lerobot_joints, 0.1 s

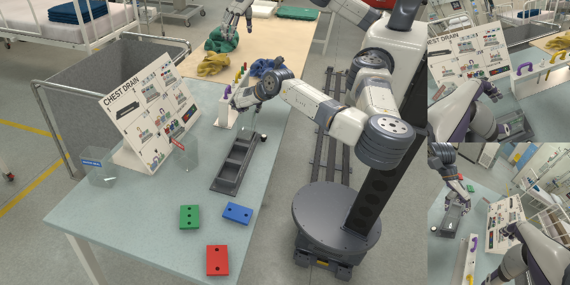R joints 114 -8 -86 51 119 -70 -19, 539 210 351, 0 0 -100, 16 99 0, 96, tips 15 -12 123, 21 106 124, 4 106 125, -13 107 122, -28 104 102. L joints 90 113 -87 135 85 -49 49, 386 383 164, 11 -41 -91, -96 -28 1, 51, tips 16 -12 124, 24 -78 125, 7 -78 125, -10 -43 56, -22 -42 51. Torso joints 622. Camera -31 1167 724, 45 -63 -63, -81 -59 0
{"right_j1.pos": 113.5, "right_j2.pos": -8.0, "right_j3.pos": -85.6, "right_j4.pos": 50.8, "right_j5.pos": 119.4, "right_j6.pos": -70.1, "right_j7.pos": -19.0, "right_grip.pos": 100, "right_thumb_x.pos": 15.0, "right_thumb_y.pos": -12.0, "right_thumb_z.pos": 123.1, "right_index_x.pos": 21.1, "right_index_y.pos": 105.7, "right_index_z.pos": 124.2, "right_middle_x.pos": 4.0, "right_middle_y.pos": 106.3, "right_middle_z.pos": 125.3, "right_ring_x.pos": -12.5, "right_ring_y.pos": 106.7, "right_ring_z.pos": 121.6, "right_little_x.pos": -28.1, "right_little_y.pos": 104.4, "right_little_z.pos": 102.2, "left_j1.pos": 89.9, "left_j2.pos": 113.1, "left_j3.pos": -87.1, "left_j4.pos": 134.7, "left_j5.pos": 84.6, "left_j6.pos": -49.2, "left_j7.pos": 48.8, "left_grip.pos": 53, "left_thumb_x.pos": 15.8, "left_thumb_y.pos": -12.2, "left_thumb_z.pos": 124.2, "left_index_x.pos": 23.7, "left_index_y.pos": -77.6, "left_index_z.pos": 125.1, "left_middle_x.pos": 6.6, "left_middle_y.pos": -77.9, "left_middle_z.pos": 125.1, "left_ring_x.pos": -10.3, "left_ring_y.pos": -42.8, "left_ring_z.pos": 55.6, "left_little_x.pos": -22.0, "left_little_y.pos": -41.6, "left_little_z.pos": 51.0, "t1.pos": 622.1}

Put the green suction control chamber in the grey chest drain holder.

{"right_j1.pos": 113.5, "right_j2.pos": -8.0, "right_j3.pos": -85.6, "right_j4.pos": 50.9, "right_j5.pos": 119.4, "right_j6.pos": -70.1, "right_j7.pos": -19.0, "right_grip.pos": 100, "right_thumb_x.pos": 14.9, "right_thumb_y.pos": -12.0, "right_thumb_z.pos": 123.1, "right_index_x.pos": 21.1, "right_index_y.pos": 105.6, "right_index_z.pos": 124.3, "right_middle_x.pos": 3.9, "right_middle_y.pos": 106.3, "right_middle_z.pos": 125.3, "right_ring_x.pos": -12.6, "right_ring_y.pos": 106.7, "right_ring_z.pos": 121.6, "right_little_x.pos": -28.2, "right_little_y.pos": 104.3, "right_little_z.pos": 102.2, "left_j1.pos": 89.7, "left_j2.pos": 113.2, "left_j3.pos": -87.3, "left_j4.pos": 134.9, "left_j5.pos": 83.9, "left_j6.pos": -48.9, "left_j7.pos": 48.9, "left_grip.pos": 37, "left_thumb_x.pos": 18.1, "left_thumb_y.pos": -35.2, "left_thumb_z.pos": 120.2, "left_index_x.pos": 22.7, "left_index_y.pos": -66.0, "left_index_z.pos": 123.3, "left_middle_x.pos": 5.9, "left_middle_y.pos": -67.0, "left_middle_z.pos": 122.4, "left_ring_x.pos": -10.7, "left_ring_y.pos": -42.3, "left_ring_z.pos": 56.1, "left_little_x.pos": -21.3, "left_little_y.pos": -40.8, "left_little_z.pos": 51.9, "t1.pos": 622.2}
